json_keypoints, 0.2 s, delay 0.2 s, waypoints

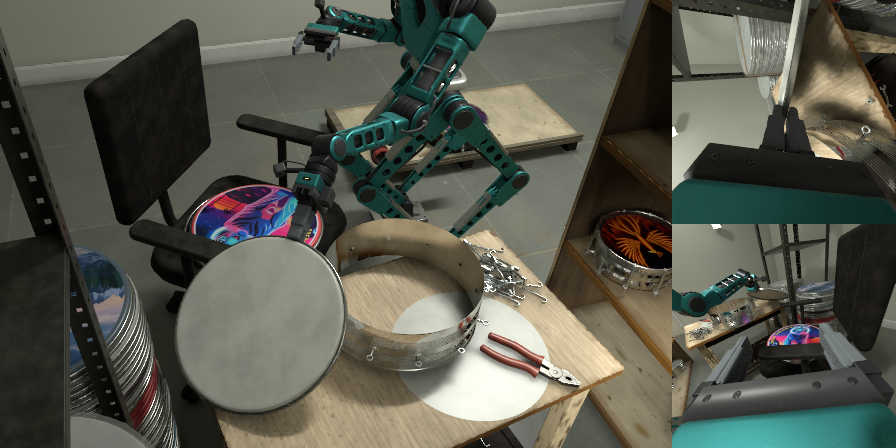R 378 -72 779, 53 84 -7, 85 -53 2, 94. L 615 643 745, 54 70 -46, -40 -27 -88, 9. Camera 852 1585 1628, -24 -71 -66, -95 30 3
{"right": {"points": [314.1, -173.6, 787.4, 329.7, -42.0, 778.0, 426.2, -102.6, 780.1]}, "left": {"points": [549.7, 559.0, 800.1, 608.9, 639.5, 732.1, 620.2, 647.3, 757.2]}}

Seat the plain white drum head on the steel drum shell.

{"right": {"points": [313.8, -173.4, 788.2, 329.4, -41.8, 778.8, 425.9, -102.5, 780.9]}, "left": {"points": [521.5, 560.0, 806.7, 584.6, 642.2, 745.4, 592.4, 647.1, 763.5]}}
